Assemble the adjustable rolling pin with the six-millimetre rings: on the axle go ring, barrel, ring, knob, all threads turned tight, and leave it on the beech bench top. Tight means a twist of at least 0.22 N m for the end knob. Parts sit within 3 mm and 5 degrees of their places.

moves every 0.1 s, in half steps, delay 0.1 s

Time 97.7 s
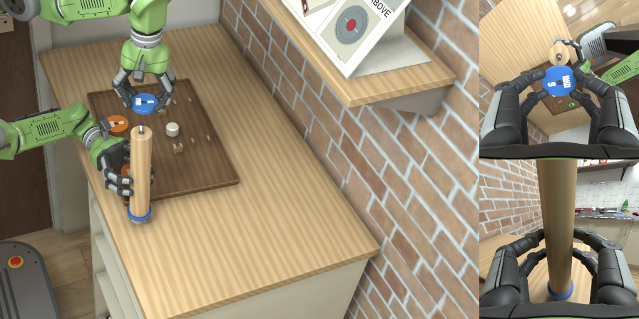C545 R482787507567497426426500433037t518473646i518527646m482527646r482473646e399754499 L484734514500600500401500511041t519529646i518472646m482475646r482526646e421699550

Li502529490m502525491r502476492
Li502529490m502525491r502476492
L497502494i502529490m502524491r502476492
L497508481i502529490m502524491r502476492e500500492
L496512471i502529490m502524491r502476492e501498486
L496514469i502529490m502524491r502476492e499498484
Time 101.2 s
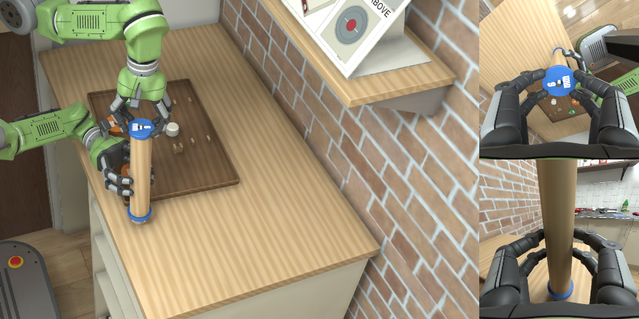C545 R482787507567497426426500433037t518473646i518527646m482527646r482473646e399754499 L483744507500600500401500511041t518529646i518472646m482474646r482526646e421705547

L499506501i503529490m503525491r503476492
Li503529490m503525491r503477492
Li503529490m503525491r503477492
Li503529490m503525491r503477492
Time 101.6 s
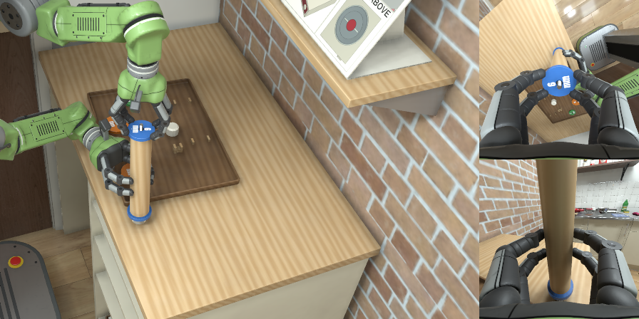C545 R482787507567497426426500433037t518473646i518527646m482527646r482473646e399754499 L483746507500600500401500511041t518529646i518471646m482474646r482526646e421706547

Li503529490m503525491r503476492
Lt500489497i502515496m502513497r502488497
Lt500501500i500501500m500501500r500499500
Li500499500m500499500r500501500
Lt500501500i500499500m500499500r500501500
Lt500501500i500499500m500498500r500501500
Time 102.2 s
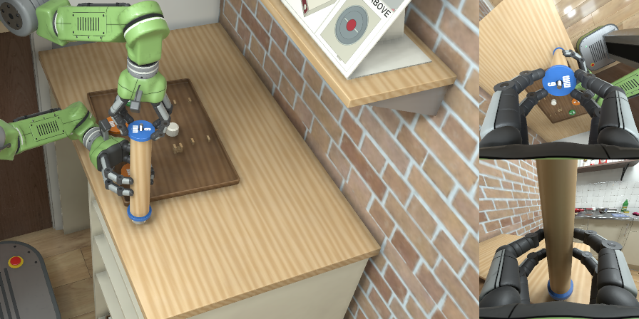C545 R482787507567497426426500433037t518473646i518527646m482527646r482473646e399754499 L483746507500600500401500511046t519531646i518469646m482473646r482528646e421706547

Lt500502500i500498500m500498500r500502500
Lt500503500i500497500m500497500r500503500
Lr500503500
L497484503t500501500i500499500m500496500r500503500
